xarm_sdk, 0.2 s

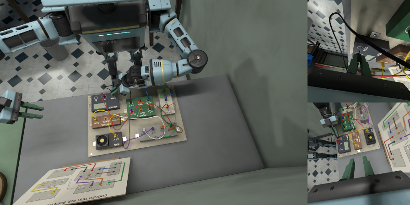R 529 -333 295, 0 57 -82, 100 -1 0, 25. L 365 -65 84, 0 -71 -71, 100 0 1, 11. Base. Camera 838 93 932, -40 7 -91, 16 99 0
right.set_servo_cartesian([529.2, -333.1, 295.4, -179.8, -35.0, 89.5])
right.set_gripper_position(193)
left.set_servo_cartesian([365.0, -64.7, 83.7, 179.5, 44.9, 89.7])
left.set_gripper_position(84)
base.move(0.0, 0.0, 0.0)

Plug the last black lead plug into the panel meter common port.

right.set_servo_cartesian([529.2, -333.0, 295.4, -179.8, -35.0, 89.5])
left.set_servo_cartesian([365.3, -64.2, 79.8, 179.6, 44.9, 89.7])
left.set_gripper_position(0)
